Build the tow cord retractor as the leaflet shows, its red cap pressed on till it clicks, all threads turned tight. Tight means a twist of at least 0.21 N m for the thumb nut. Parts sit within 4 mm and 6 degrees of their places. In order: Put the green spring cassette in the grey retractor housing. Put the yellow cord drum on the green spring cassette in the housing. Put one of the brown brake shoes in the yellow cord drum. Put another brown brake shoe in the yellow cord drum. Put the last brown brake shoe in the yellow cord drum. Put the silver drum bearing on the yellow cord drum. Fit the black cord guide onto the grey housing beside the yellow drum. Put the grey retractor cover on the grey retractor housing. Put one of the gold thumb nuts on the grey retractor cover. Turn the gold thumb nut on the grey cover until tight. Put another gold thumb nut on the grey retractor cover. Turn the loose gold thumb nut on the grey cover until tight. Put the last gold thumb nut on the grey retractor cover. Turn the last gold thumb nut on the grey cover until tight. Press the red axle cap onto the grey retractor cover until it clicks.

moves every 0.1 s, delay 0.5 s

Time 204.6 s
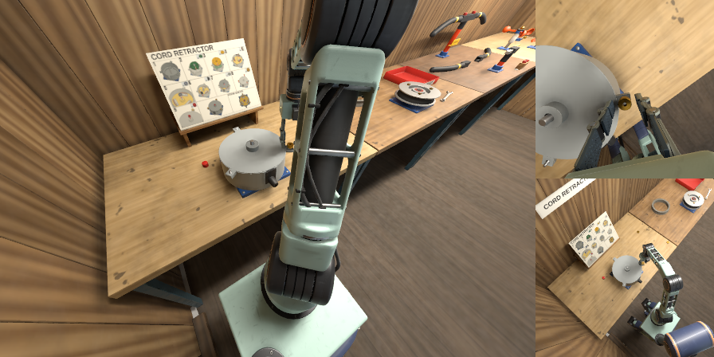C550 R527615393500600500598500522046e527508312

R500500500500440500500
R500500500500444500472
R500500501500465500500
R500500500500488500500
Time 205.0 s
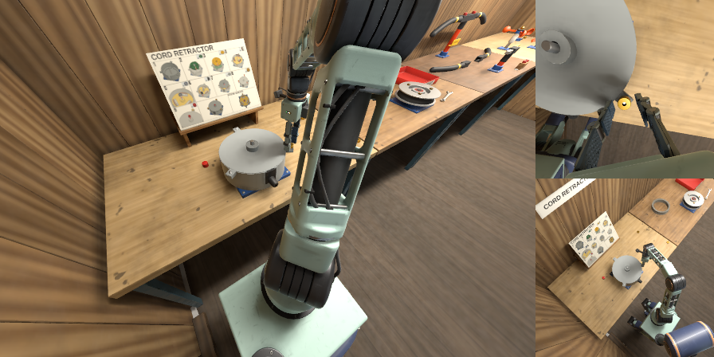C550 R527615393500600500543500590046e531508312

hold
hold
hold
hold
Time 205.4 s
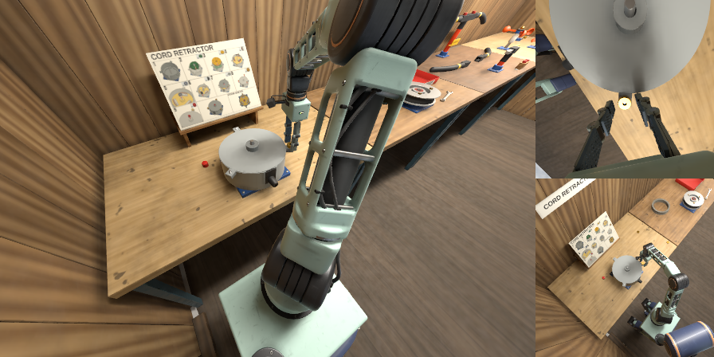C550 R527614393500600500458500591046e537509312

hold
hold
hold
R500500500500504500500
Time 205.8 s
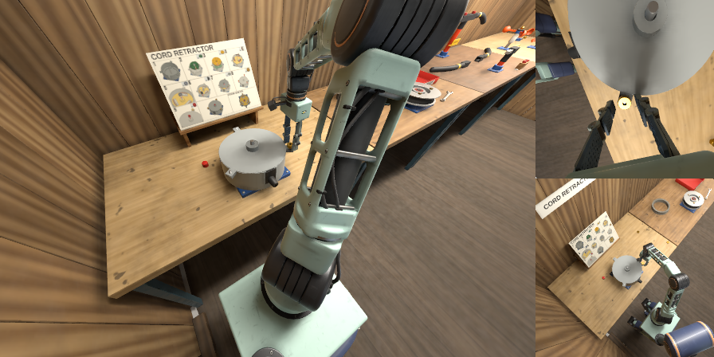C550 R527614393500600500449500586040e537509312

R500500500500525500500
R500500500500547500500
R500500500500558500500
R500500500501560500500
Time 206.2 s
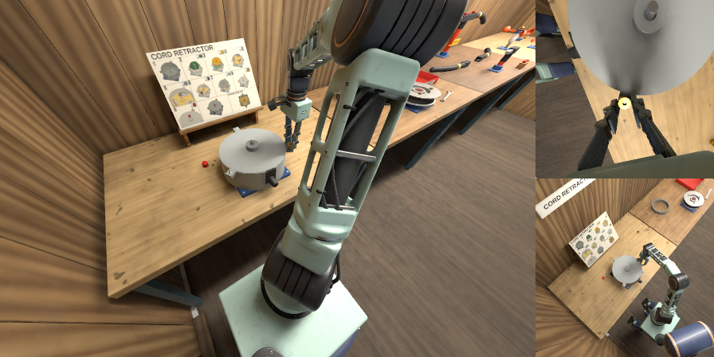C550 R527614393500600500449500586026e537509312

R500500501501561500504
R500500501501559500500
R500500501501560500500
R500500501500561500500
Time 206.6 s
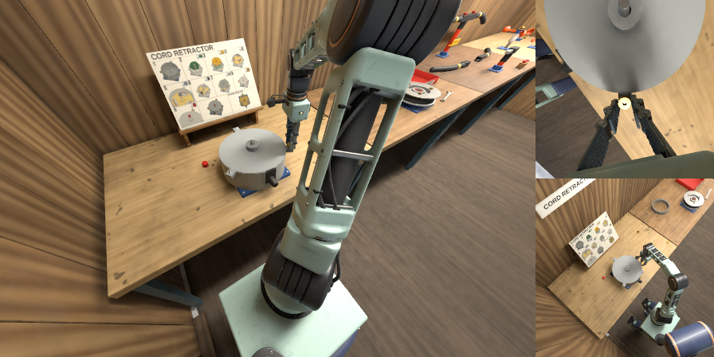C550 R527614393500600500482500598025e535509312

R500500501500560500500
R500500501501559499500e494499500
R500500502501560499500
R500500502501560500500
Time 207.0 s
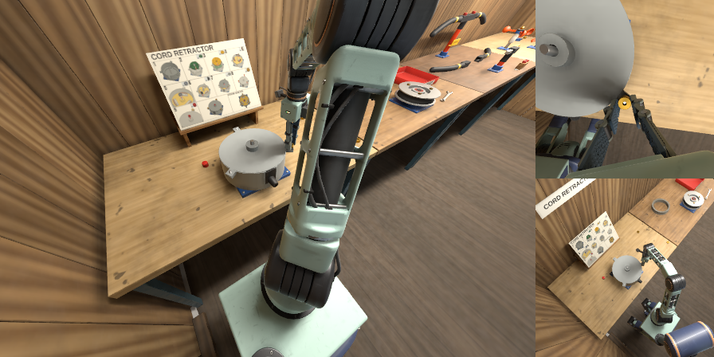C550 R527614392500600500565500576025e530508312

R501500502501560500500
R501500501501559500500
R501500501501560500500
R501500501501560500500
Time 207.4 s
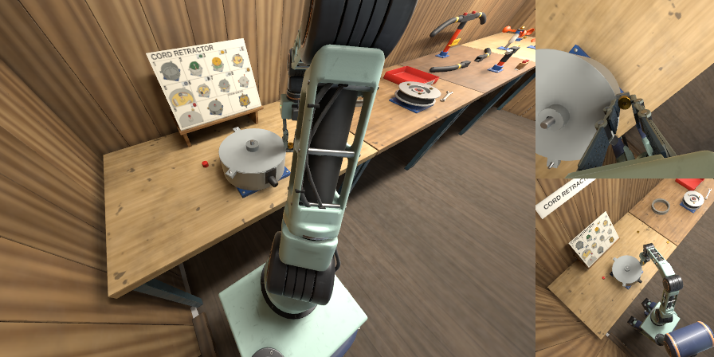C550 R527615392500600500600500495025e526508312

R501500501500560500500
R501500501500560500500
R501500500500560499500
R501500500500559499500
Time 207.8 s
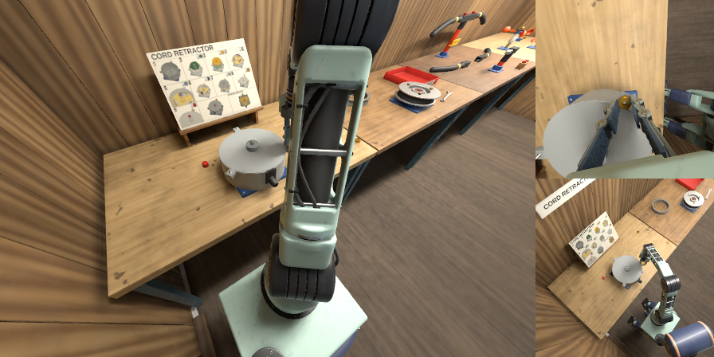C550 R527615392500600500558500419025e523508313

R501500500500560499500
R501500500500556499500
R500500499500536499500
hold
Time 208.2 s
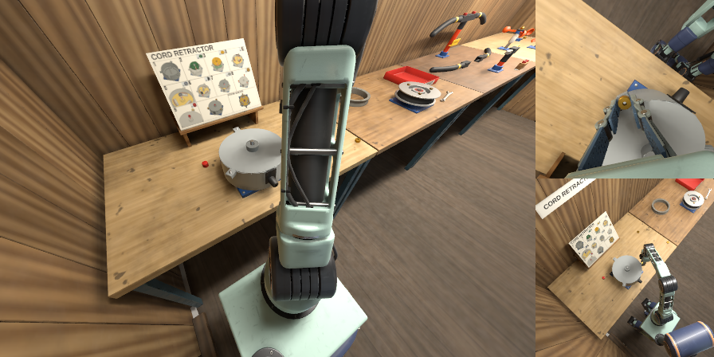C550 R527615393499600500472499404025e518508313

R500500499
R500500499500500500500
hold
hold
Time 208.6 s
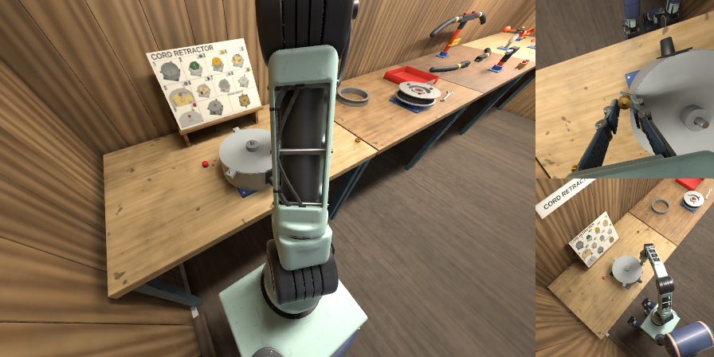C550 R527615393500600500409500460025e514509313

R500500499500477500521e507499499
R500500499500455500500
R500500500500446500500
R499500501500445500500
R500499501500446500500
R501499500500447500500
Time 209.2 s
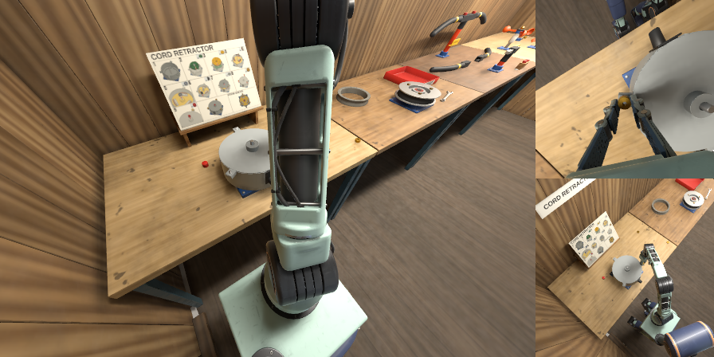C550 R527615393500600500405500470025e513509313

R501500500500447500500
R500500500500446500500
R500500500500446500500
R500500500500446500500
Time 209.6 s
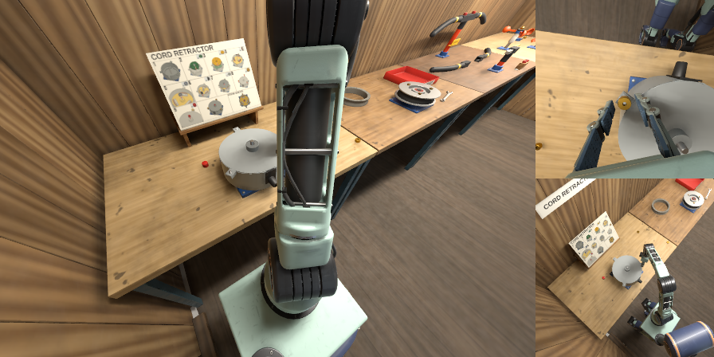C550 R527615393500600500450500414046e517508313

R500500500500446500500e511500499
R500499500500446500500
R501499500500446500500
R500500500500446500500
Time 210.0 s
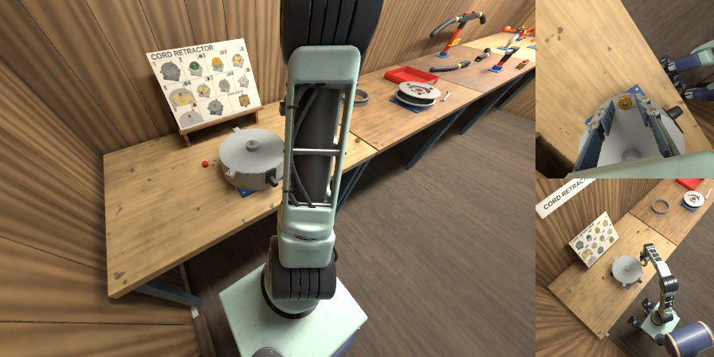C550 R527615393500600500527500404046e520508313

R500501500499447500500
R500500500499451500471
R500500501500469500500
R500500500500489500500
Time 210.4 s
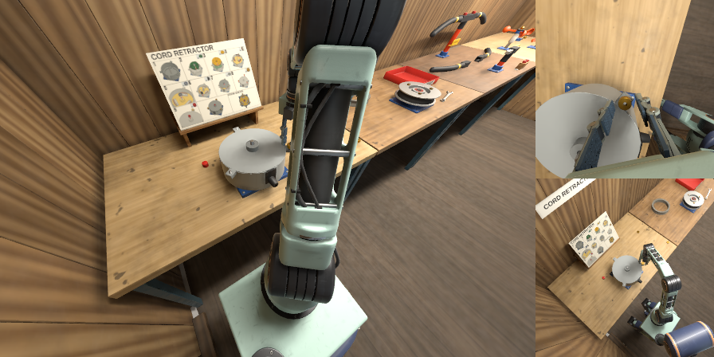C550 R527615393500600500588500453046e524508312

hold
hold
hold
R501500500500504500500
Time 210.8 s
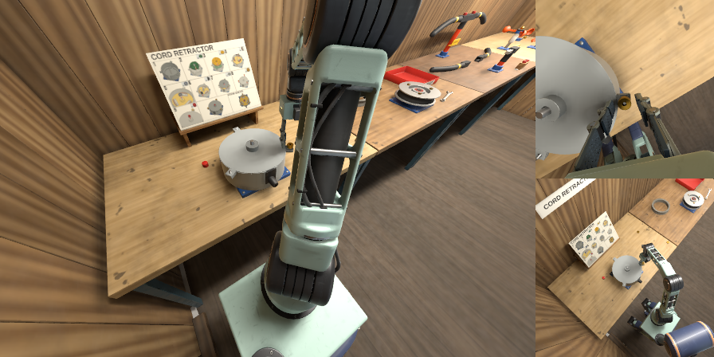C550 R527615393500600500596500529045e528508312

R501500500500522500504
R500500500500541500500
R500500500501550500500
R500500500501551500500
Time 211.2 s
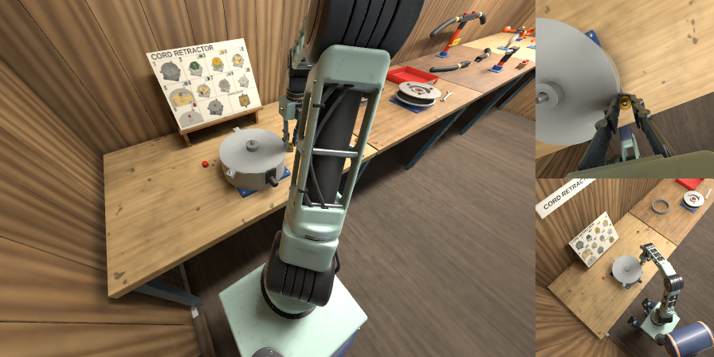C550 R527615393500600500592500539025e528508312

R500500500500552500500
R500500500500551500500e496500501
R500500500500551500500
R500500500500551500500
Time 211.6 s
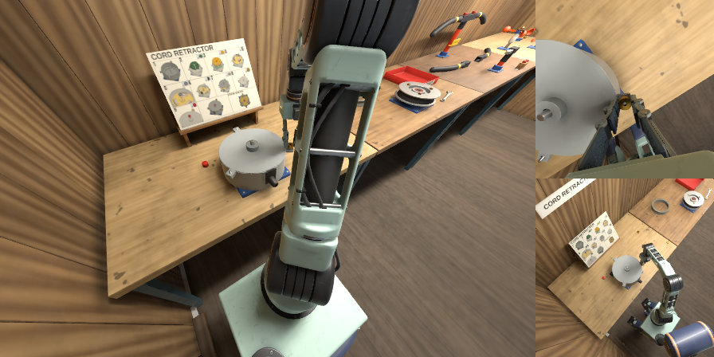C550 R527615393500600500600500508025e526508312

R500500500500552500500
R499500500500552500490
R500500501500552500500
R500500501500549500500
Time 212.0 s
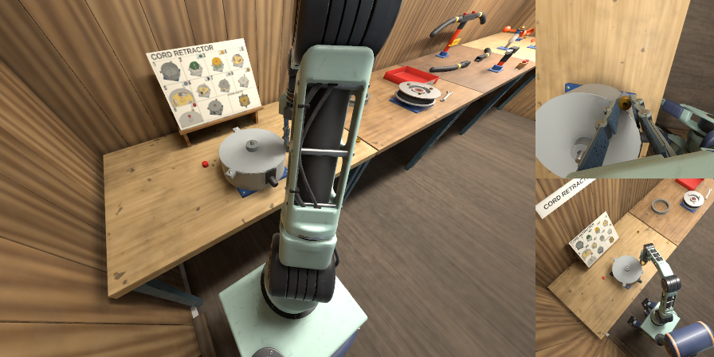C550 R527615393500600500577500436025e524508312

R500500501500530500500
R499500501501511500500
hold
hold
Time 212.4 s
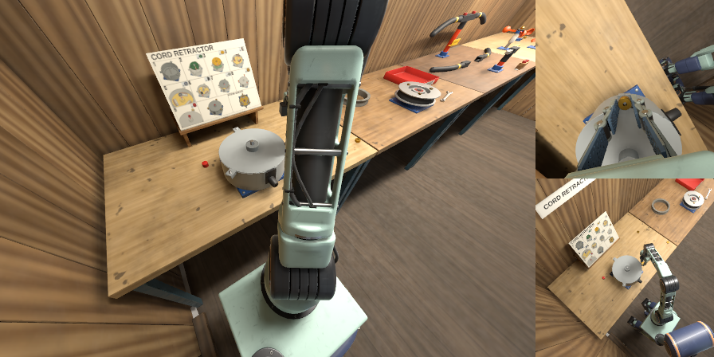C550 R527615393500600500512500401027e520508313

R500500501500515500500
R500500501500528500500
R500500501500521499500
R501500500500508499500
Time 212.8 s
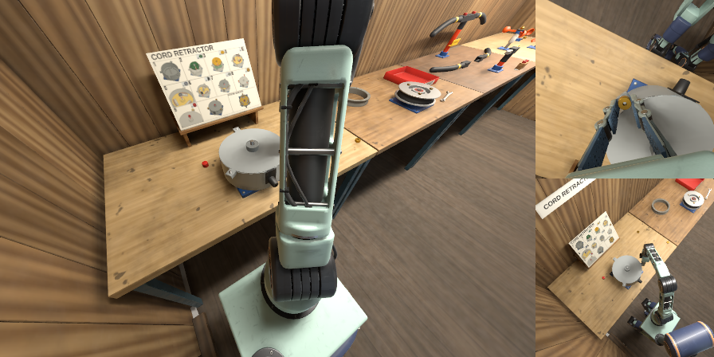C550 R527615393500600500467500406026e518508313

hold
hold
R501500500501515500500
R501500500501527500500
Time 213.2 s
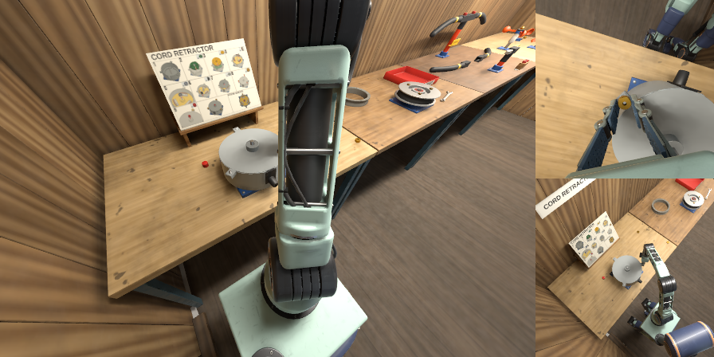C550 R527615393500600500448499414027e517508313

R500500500500520500500
hold
R500500501500501500500
hold
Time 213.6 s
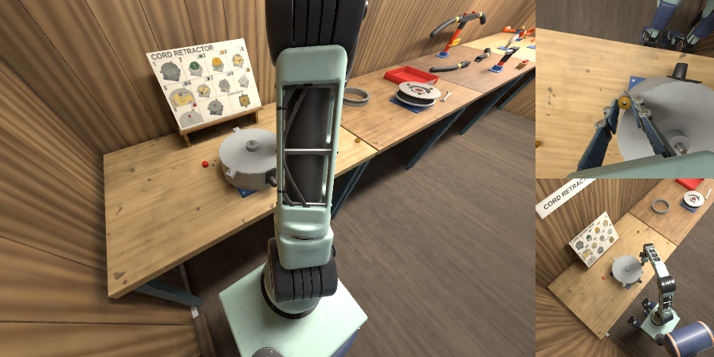C550 R527615393500600500443500418027e517508313

R500500501500502500500
R500500501500514500500
R500500501500525500500
R500500500500519500500
